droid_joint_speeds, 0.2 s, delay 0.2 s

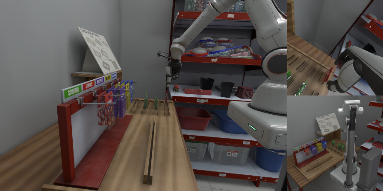R joints 47 24 107 -57 33 75, 452 -505 167, 6 2 -100, 0 -100 -2, 49, tips 21 18 177, 22 115 178, 9 62 106, -14 57 94, -30 55 84. Torso joints 588. Base. Camera 518 644 356, 9 -97 -24, -99 -10 4

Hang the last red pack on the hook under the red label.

[0.00, 0.00, 0.00, 0.00, 0.00, 0.00, 0.64, 0.000, 0.000, 0.000, 0.000, 0.000, 0.000, 0.000, 0.000, 0.000, 0.000, 0.000, 0.000, 0.000, 0.000, 0.000, 0.000, 0.000, 0.000, 0.00]
